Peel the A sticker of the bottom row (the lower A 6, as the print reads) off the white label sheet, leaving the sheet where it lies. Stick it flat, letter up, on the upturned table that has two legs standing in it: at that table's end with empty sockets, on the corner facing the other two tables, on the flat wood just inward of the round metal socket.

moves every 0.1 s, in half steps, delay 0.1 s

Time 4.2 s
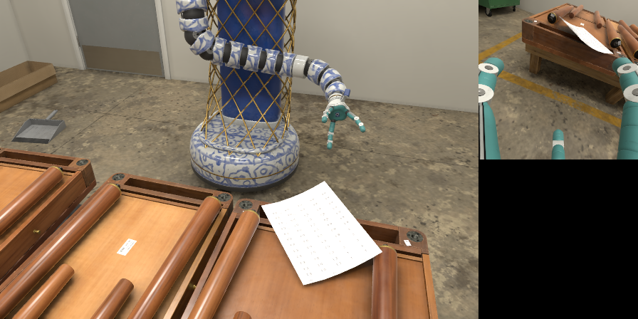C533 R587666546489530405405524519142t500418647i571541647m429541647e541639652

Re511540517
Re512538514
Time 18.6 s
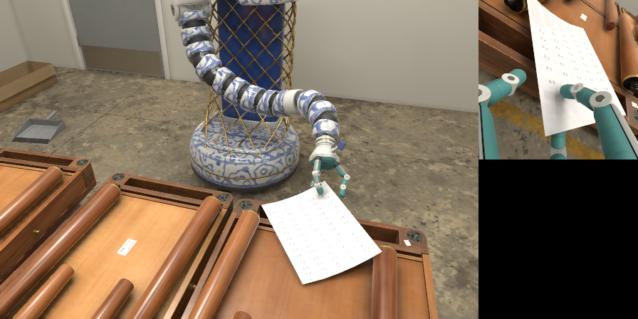C533 R559673469484547413402504520042t500446646i510506646m482510647e535656584

R505506506
R504506505
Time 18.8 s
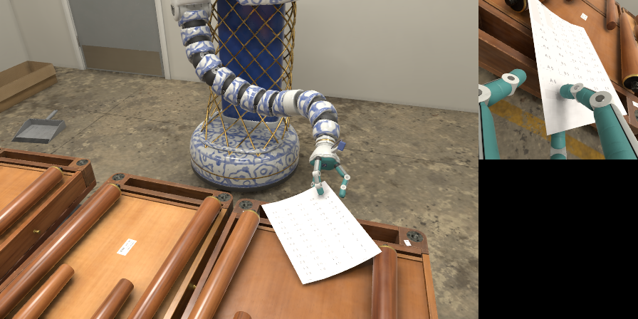C533 R560673469484547413402504520042t500446646i510506646m482510647e535656584

Re503510503
R504500502
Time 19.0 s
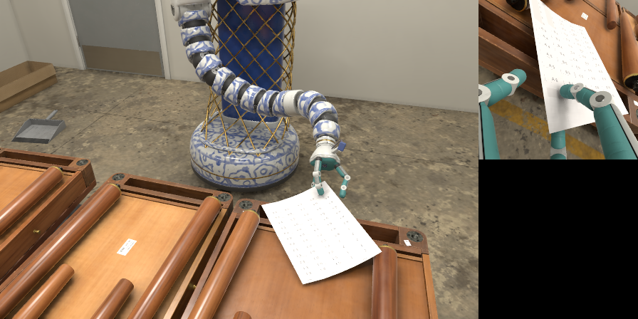C533 R560674470484547413402505520042t500446646i510506646m482510647e535657584

R505496503
R507494502
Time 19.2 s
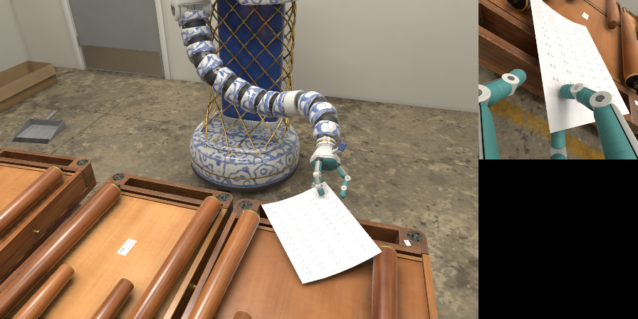C533 R560674470484547413402504520042t500446646i510506646m482510647e535657584

R511494504
R511492504
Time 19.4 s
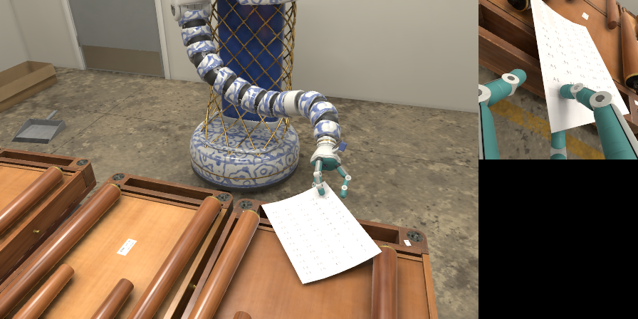C533 R561674470484547413402504520042t500446646i510506646m482510647e536657584

R512492505
R512492505
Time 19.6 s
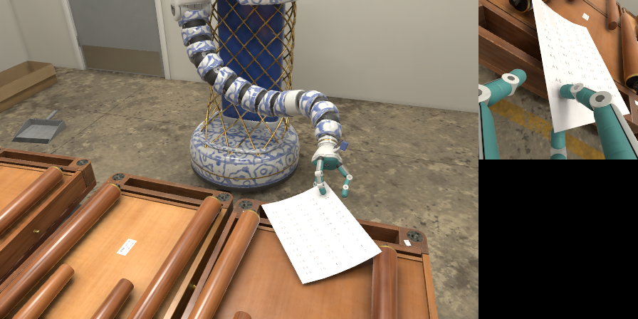C533 R562673470484547413402504520042t500446646i510506646m482510647e536656584

R511494504
R511494504
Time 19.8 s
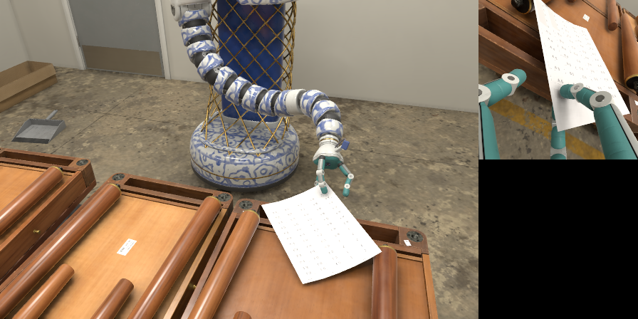C533 R563673470484547413402504520042t500446646i510506646m482510647e537656584

R509494505
R511494507
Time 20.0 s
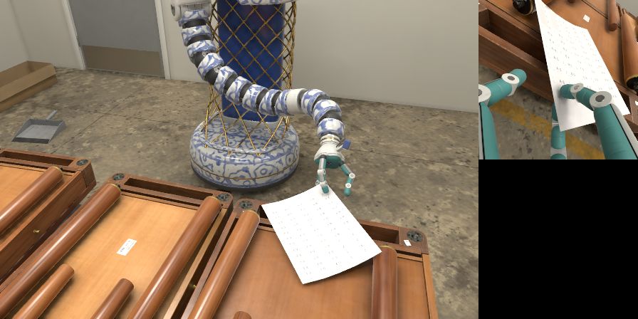C533 R564673471484547413402504520042t500446646i510506646m482510647e537656584

R509494505
R511494504
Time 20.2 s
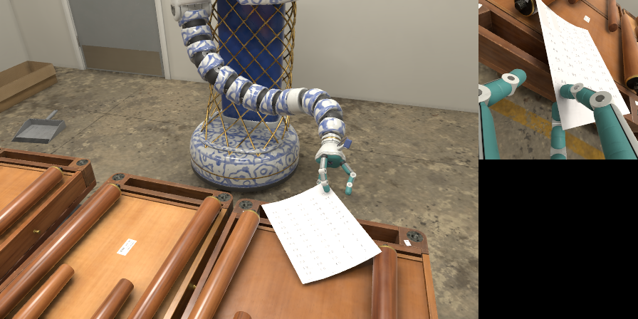C533 R565672471484547413402505520042t500446646i510506646m482510647e538655584

R511494504
R511496504
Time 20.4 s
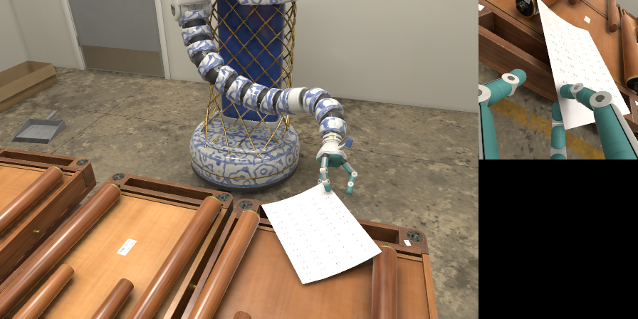C533 R565672471484547413402505520042t500446646i510506646m482510647e538655584

R509496505
R508496504
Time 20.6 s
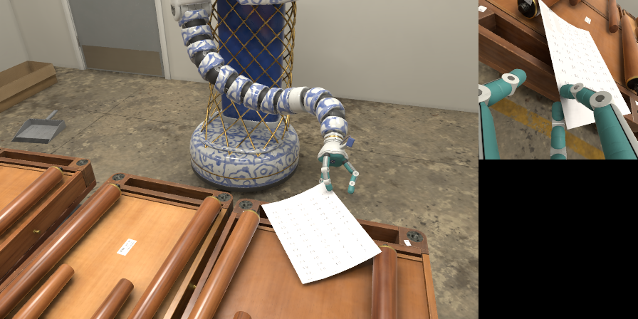C533 R566671471484547413402505520042t500446646i510506646m482510647e539654584

R508496504
R508496504
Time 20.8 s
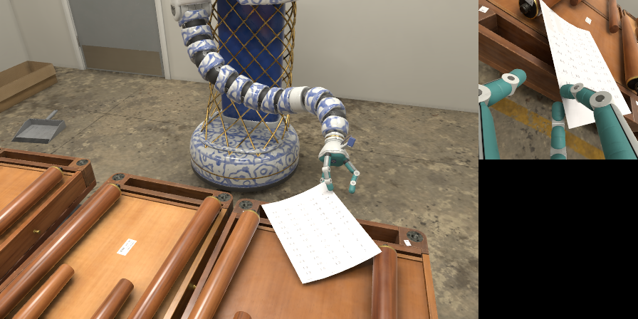C533 R567671472484547413402504520042t500446646i510506646m482510647e539653584

hold
hold
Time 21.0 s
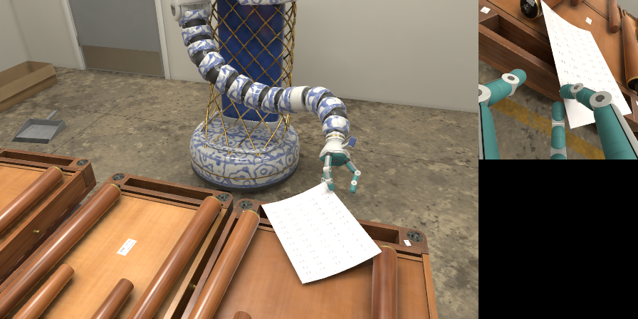C533 R568671472484547413402504520042t500446646i510506646m482510647e540653584

hold
hold
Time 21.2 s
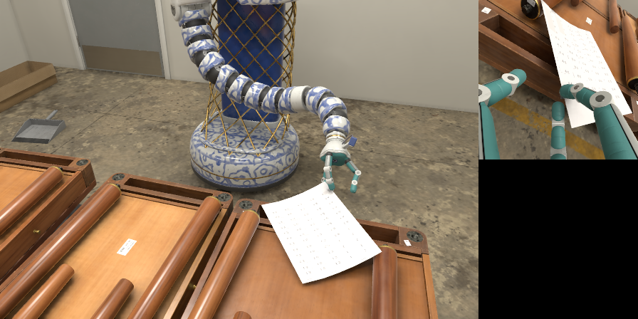C533 R568671472484547413402504520042t500446646i510506646m482510647e540653584

hold
Rm503499500
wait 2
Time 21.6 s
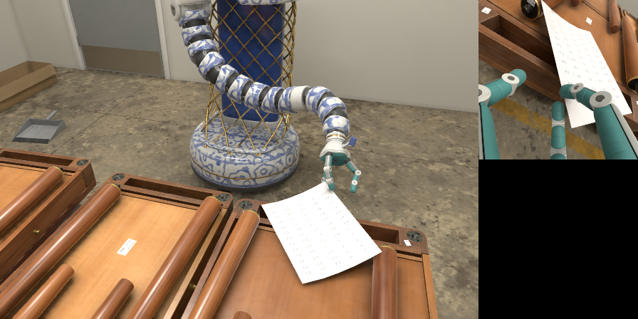C533 R568671472484547413402504520041t500446646i510506646m483510647e540653584

Rm502498500
Rm502498500
Rm502498500
Rm503499500
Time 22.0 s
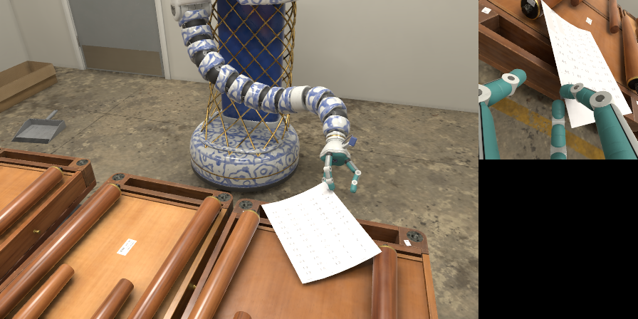C533 R568671472484547413402504520038t500446646i510506646m486508647e540653584

Rm503499500
Rm503499500
Rm503498499
Rm504498499
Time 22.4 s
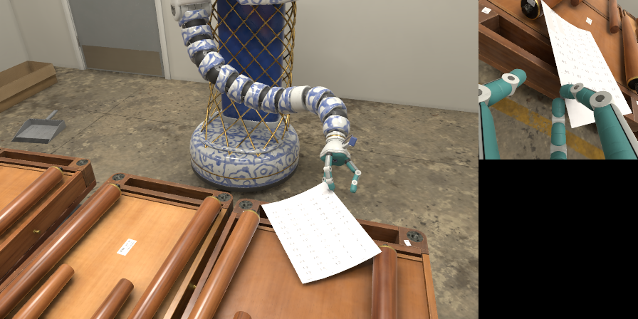C533 R568671472484547413402504520036t500446646i510506646m489507647e540653584

Rm504498499
Rm504498499
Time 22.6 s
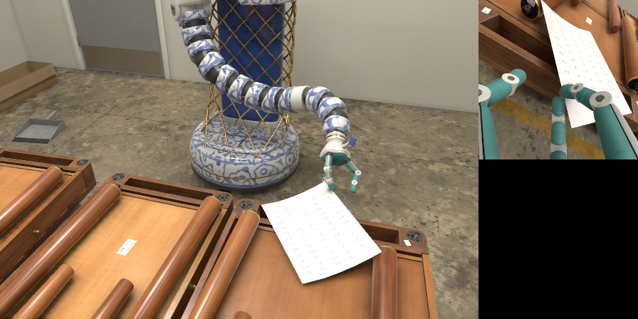C533 R568671472484547413402504520035t500446646i510506646m491506646e540653584

Rm504497499
Rm504497498
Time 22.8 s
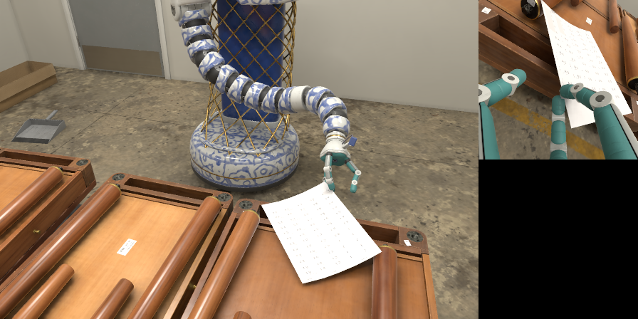C533 R568671472484547413402504520033t500446646i510506646m493504646e540653584

hold
Rm502499499
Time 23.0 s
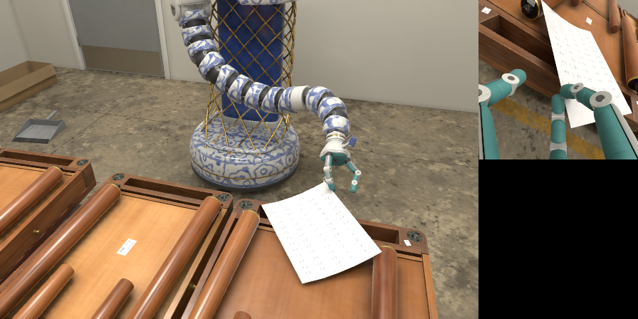C533 R568671472484547413402504520032t500446646i510506646m495503645e540653584

Rm502499499
R501498502i500500501m503499499
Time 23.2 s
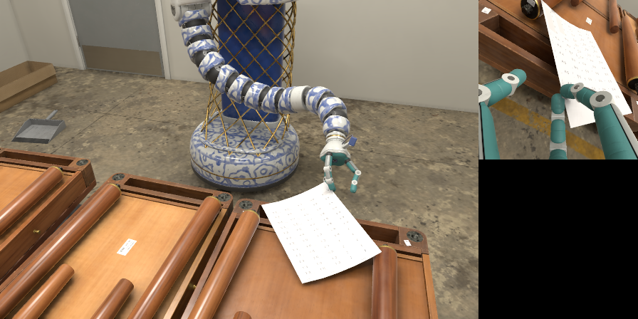C533 R568671472484547413402504520031t500446646i510506646m495502644e540653584

R507494502
R512488505m503500499
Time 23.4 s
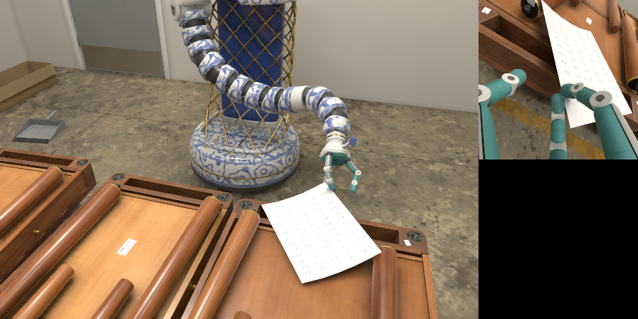C533 R568671472484547413402504520031t500446646i511506647m496502644e540653584

R516484507i499500499
R516484507m502501499
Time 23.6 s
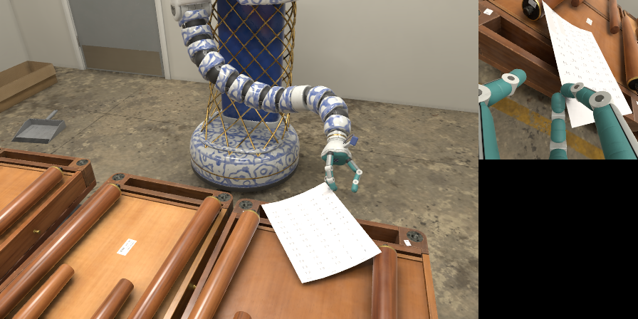C533 R569670472484547413402504520031t500446646i511506648m497502644e540652584

R518484506m500501500
R515486506m499501500
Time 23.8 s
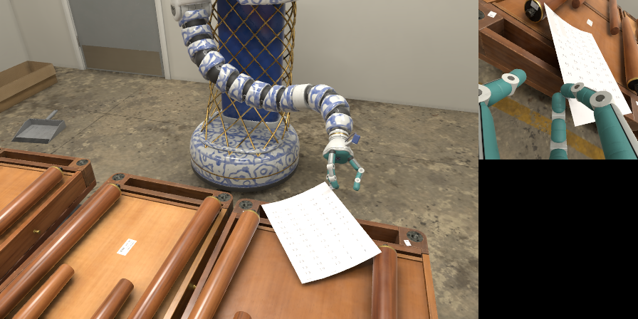C533 R571669473484547413402504520031t500446646i511506647m498502644e542651584

R511488504i498499498m498501500
Ri497499498m497501501
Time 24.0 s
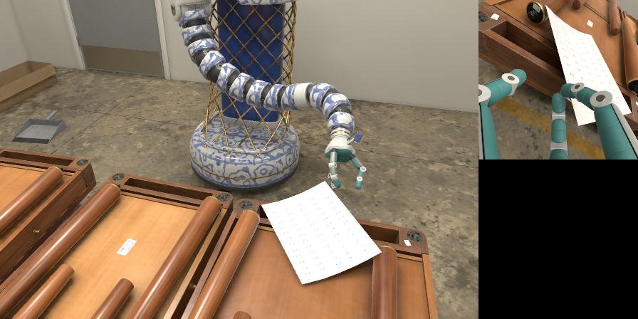C533 R572668473484547413402504520031t500446646i511506647m497502644e542650584

Rm497500501
hold
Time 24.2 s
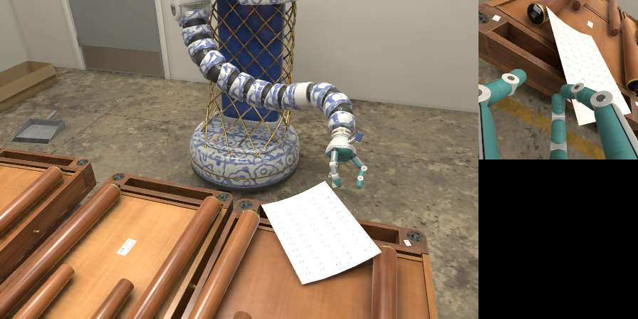C533 R572668473484547413402504520031t500446646i510506646m495503644e542650584

hold
Ri501500501m502500500
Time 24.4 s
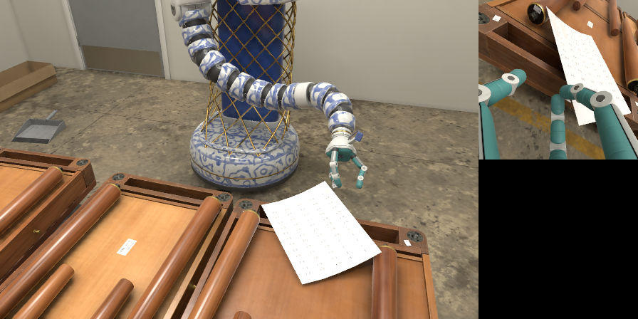C533 R572668473484547413402504520032t500446646i509506645m494502644e542650584

R498494501
R483466496500504497500
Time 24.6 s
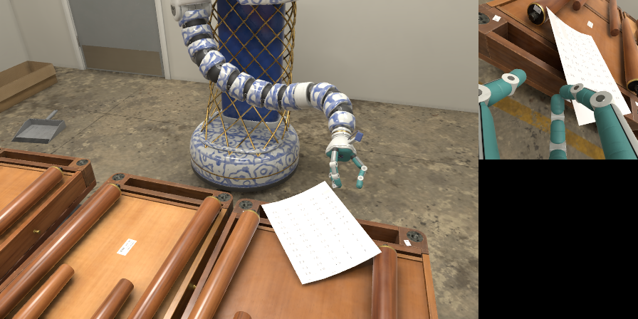C533 R572668473484547413402504520032t500446646i510506646m495502645e542650584

R464430491502508493500
R433410491501510489500
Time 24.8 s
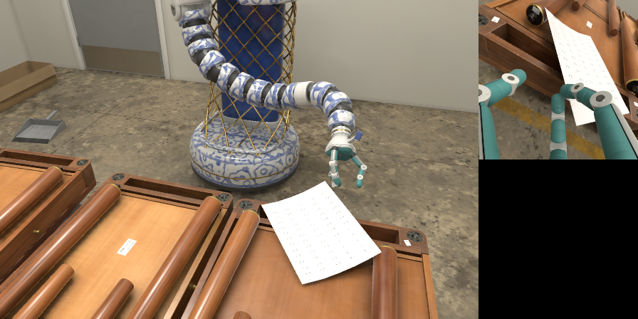C533 R570664473483548414403506522032t500446646i510506647m495502645e542647584

R408412496501512489500e477480501
R387432506501512489500e472500510
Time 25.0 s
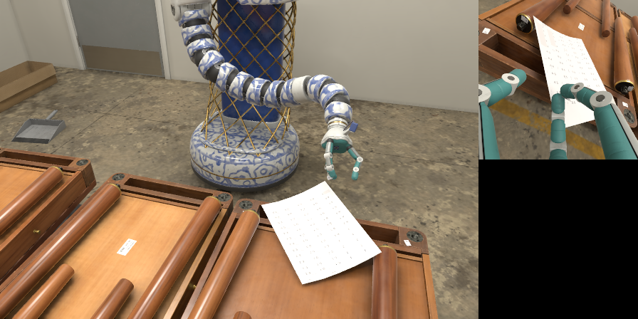C533 R564656472483549414403509524032t500446646i510506647m495502645e540645583

R373444510501514489500
R368460517502514490500
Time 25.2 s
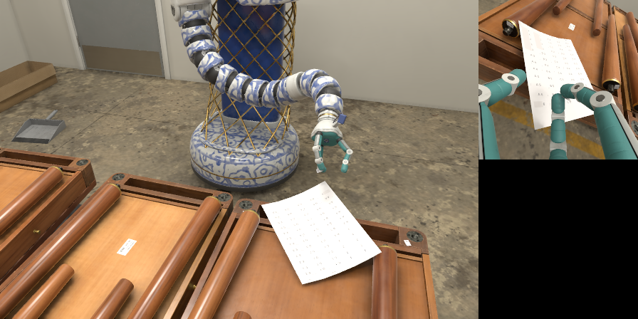C533 R556652472482550415404512527032t500446646i510506647m495502645e539645584

R365468520502516490500
R363472521502516490500
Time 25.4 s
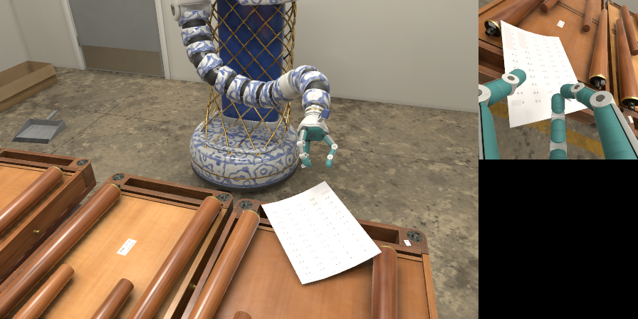C533 R543648474480551416406515531032t500446646i510506647m496502645e534646586

R363476521502516490500
R363482524502516490500
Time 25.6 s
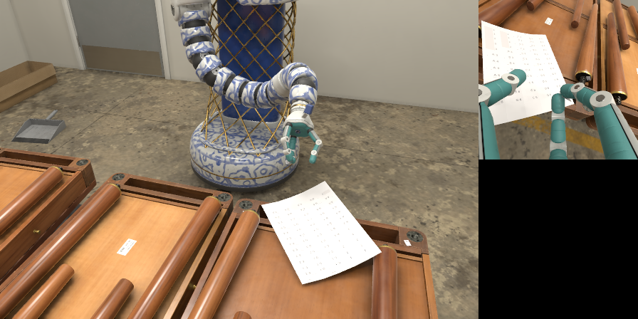C533 R531646476479552417408518535032t500446646i510506647m496502645e532646587

R363486524502516490500
R364488525502514490500
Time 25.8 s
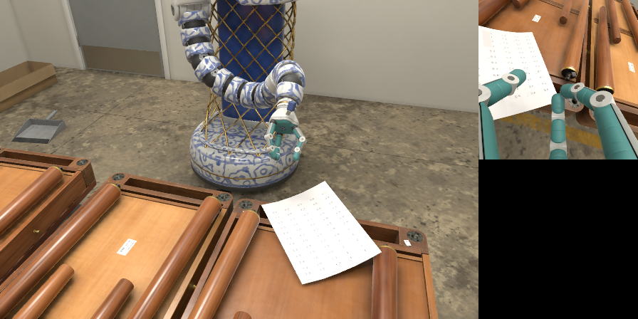C533 R523645477478553418410520538032t500446646i510506647m496502645e530646588

R362488525502514490500
R363492526502514490500
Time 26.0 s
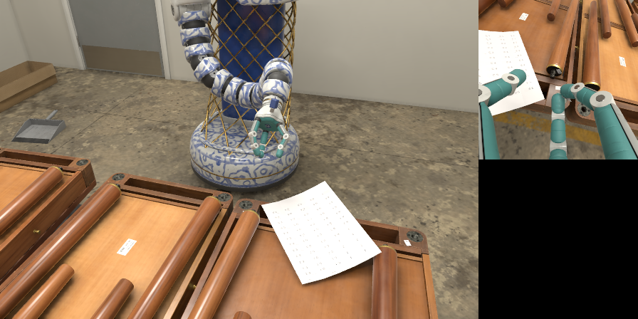C533 R512644479477554419412523541032t500446646i510506647m496502645e527645588

R361496528502516490500
R363498526502516490500
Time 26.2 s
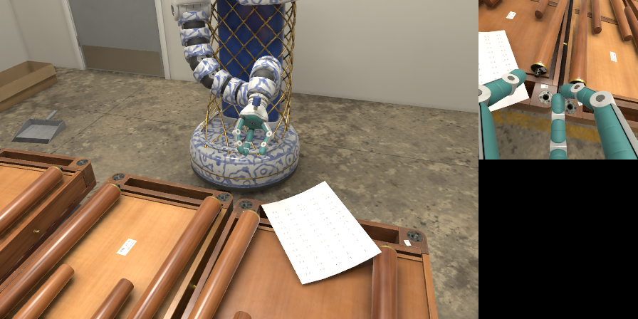C533 R500643481475555420414526544032t500446646i510506647m496502645e524645589

R364498528504516489500
R364498528504514489500
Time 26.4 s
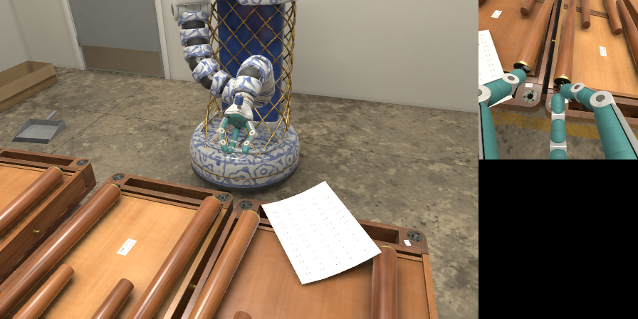C533 R489643483474557422417528548032t500446646i510506647m496502645e520644589

R364500528502514490500e424522459
R363500529502514490500e417528457
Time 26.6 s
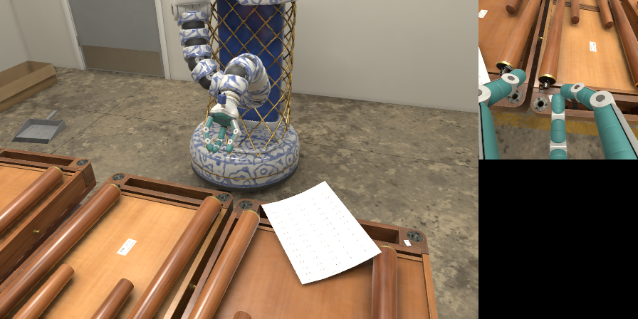C533 R475643486473559424421531552032t500446646i510506647m496502645e514644587

R363502529502514490500e421518462
R360500532501514489500e435488479
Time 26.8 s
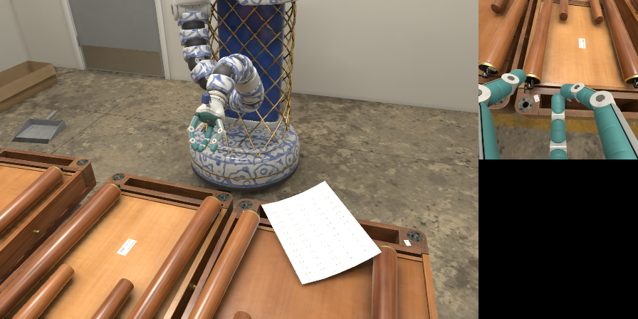C533 R467644487472560425423532555032t500446646i510506647m496502645e511646585

R364506531504514489500
R365510529504514489500
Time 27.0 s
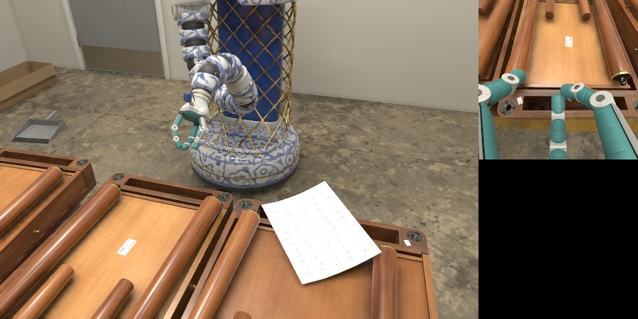C533 R452644490471561426427536558032t500446646i510506647m496502645e502644582

R364510531502514490500
R367510531502514490500
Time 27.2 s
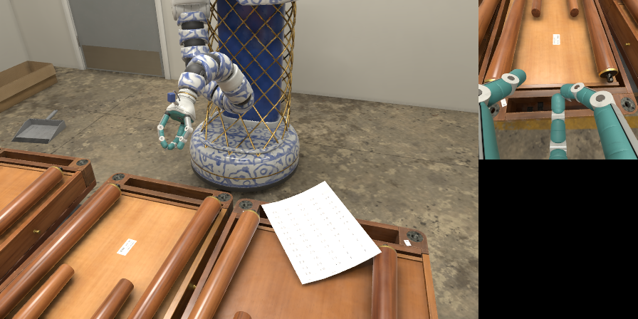C533 R444645492471562428429537561032t500446646i510506647m496502645e500644581

R370512531502514490500
R370512531502514490500
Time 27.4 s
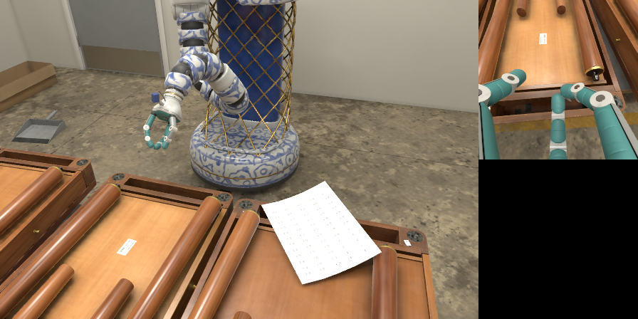C533 R430646495470564429434539564032t500446646i510506647m496502645e490643578

R368514530502514490500
R367516531501514489500
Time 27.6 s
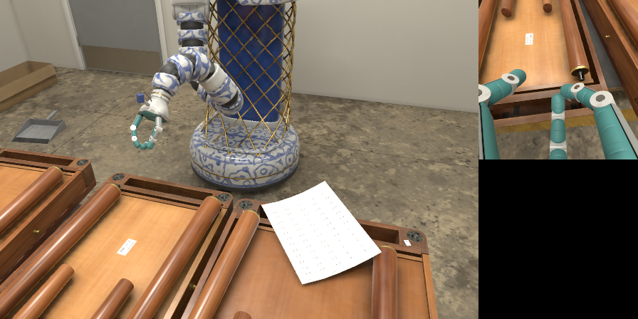C533 R419647497469565431437540567032t500446646i510506647m496502645e484642576

R368520533503514487500
R368522535503514487500
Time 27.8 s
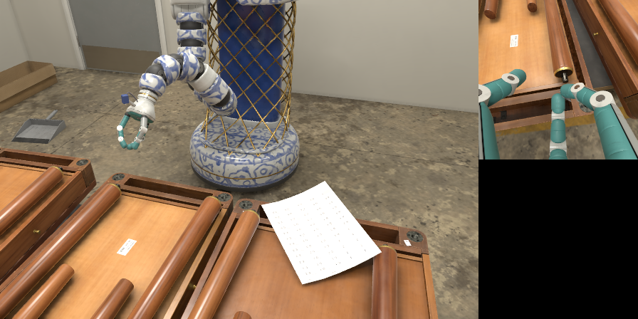C533 R411649499468566432440542569032t500446646i510506647m496502645e480642574

R368522535504514489500
R368524535502514490500
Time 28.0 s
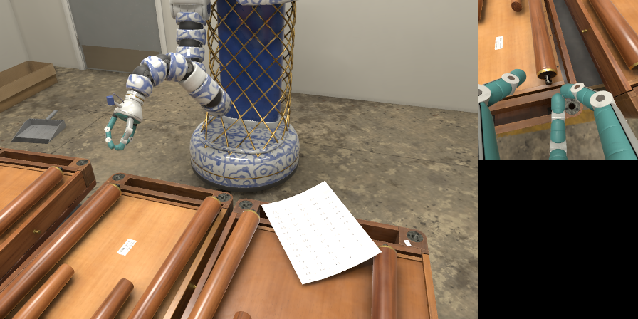C533 R400651502468568434445543571032t500446646i510506647m496502645e472641573

R371528536501514489500
R372534537501512489500
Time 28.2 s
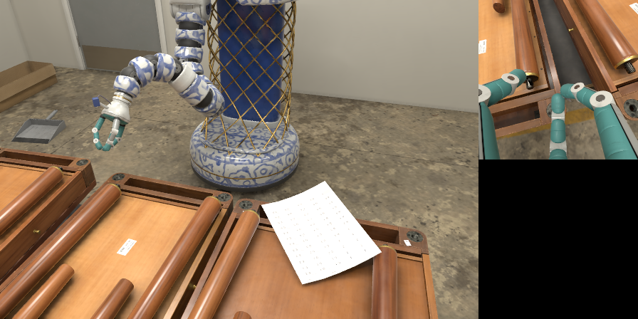C533 R386654505468570436450545574032t500446646i510506647m496502645e460641571

R373536539501512489500
R374542540
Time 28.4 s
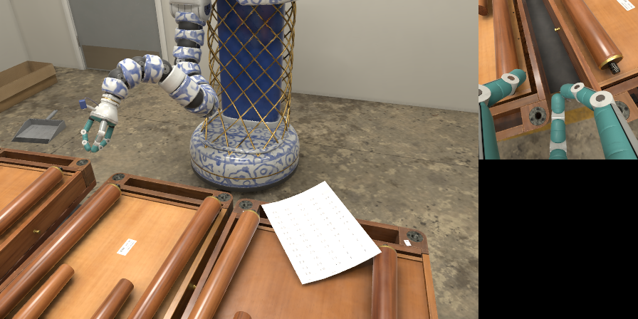C533 R375657508468571438454546576032t500446646i510506647m496502645e451642571

R380550541500506497500
R396556538
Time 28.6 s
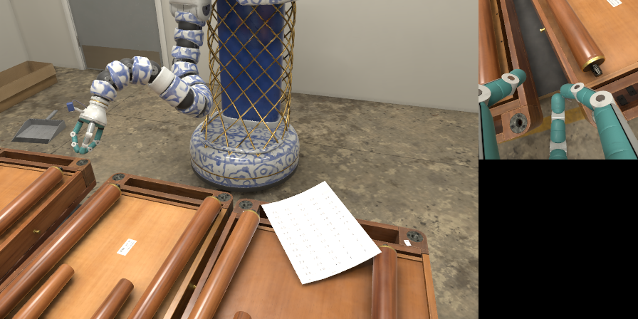C533 R365661512468572438456547577032t500446646i510506647m496502645e442643571

R416558537
R439552530
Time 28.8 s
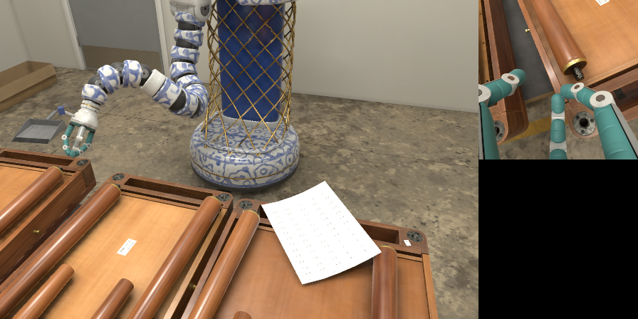C533 R359665514468572439457546577032t500446646i510506647m496502645e439644572

R455542525
R472526516500500500500
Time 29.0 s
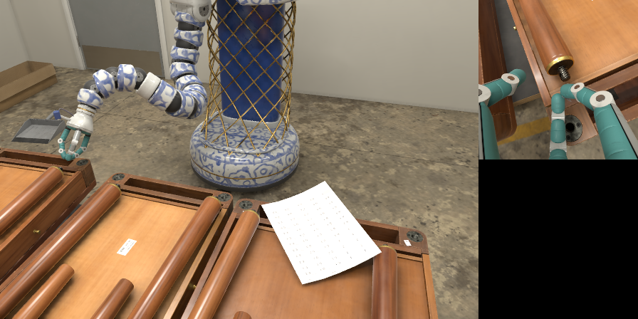C533 R354670516468572439457546577032t500446646i510506647m496502645e435647574

hold
R495504504
